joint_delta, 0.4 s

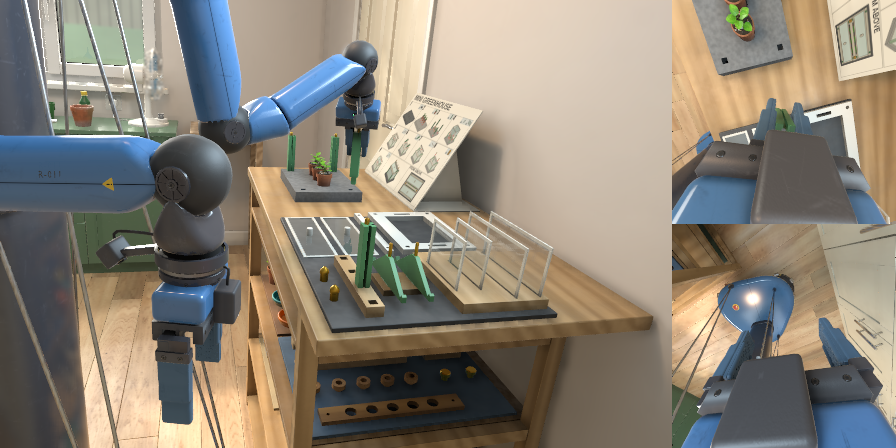R joints 7 -34 131 0 -96 -7, 225 -235 45, 0 0 -100, 0 -100 0, 94. L joints 36 4 117 -18 -104 41, 380 514 164, 5 42 -91, 99 -11 1, 24. Torso joints 831. Base. Camera 374 -694 393, -2 94 -33, 100 5 8

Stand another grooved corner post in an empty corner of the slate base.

L586609348477521577477 B500500500
